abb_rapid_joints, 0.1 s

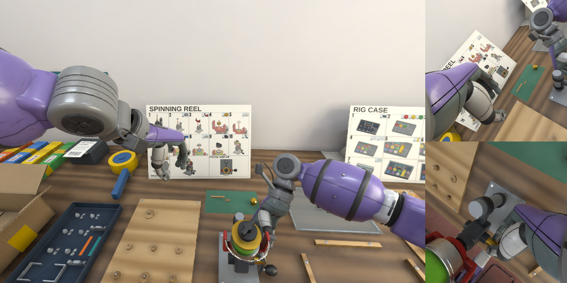R joints 88 40 -77 89 111 -95 49, 350 -98 80, -96 21 -20, 25 25 -94, 5, tips 18 33 124, 16 61 125, 7 45 63, -10 43 56. L joints 151 54 -116 129 78 -53 50, 459 112 239, 0 0 -100, -87 50 0, 33, tips 15 -23 124, 24 -71 125, 6 -71 125, -10 -40 66. Torso joints 415. Base. Head 3 34. Camera 180 5 513, 82 4 -56, 5 -100 0
T_ROB_R: MoveAbsJ [88.4,40.1,-77.4,88.8,110.5,-95.1,49.4], vmax, fine, tool0;
T_ROB_R: g_MoveTo 4.7;
T_ROB_R: Set_thumb [18.3,33.2,124.0];
T_ROB_R: Set_index [15.8,61.1,124.9];
T_ROB_R: Set_middle [6.6,44.9,62.8];
T_ROB_R: Set_ring [-9.8,43.4,55.8];
T_ROB_L: MoveAbsJ [150.5,54.5,-116.1,128.6,78.0,-53.0,50.1], vmax, fine, tool0;
T_ROB_L: g_MoveTo 33.1;
T_ROB_L: Set_thumb [15.2,-22.8,124.2];
T_ROB_L: Set_index [23.6,-70.9,125.4];
T_ROB_L: Set_middle [6.3,-71.0,125.1];
T_ROB_L: Set_ring [-9.9,-40.2,66.2];
Set_torso [414.6];
Set_base [0.0,0.0,0.0];
Set_head [2.9,34.4];

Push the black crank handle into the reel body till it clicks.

T_ROB_R: MoveAbsJ [88.4,40.0,-77.4,88.4,110.5,-95.4,49.1], vmax, fine, tool0;
T_ROB_R: g_MoveTo 5.9;
T_ROB_R: Set_thumb [17.3,31.8,123.0];
T_ROB_R: Set_index [15.4,62.6,123.9];
T_ROB_R: Set_middle [6.6,44.9,62.7];
T_ROB_R: Set_ring [-9.8,43.4,55.7];
T_ROB_L: g_MoveTo 33.2;
T_ROB_L: Set_thumb [15.3,-23.5,124.3];
T_ROB_L: Set_middle [6.3,-70.8,125.0];
T_ROB_L: Set_ring [-9.8,-40.2,65.4];
Set_head [2.9,34.5];
